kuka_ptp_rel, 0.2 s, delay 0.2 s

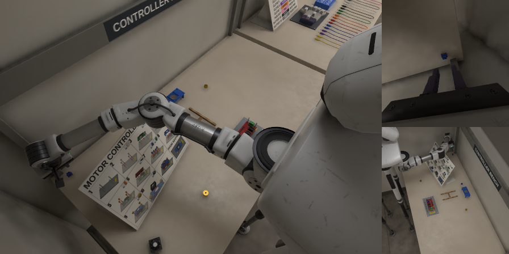R joints -2 92 -103 63 -99 73 -106, 852 350 96, 31 -2 -95, 9 100 1, 30. Torso joints 685. Base. Camera 260 314 900, 34 -45 -83, -77 -63 2

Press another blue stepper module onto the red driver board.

; hold
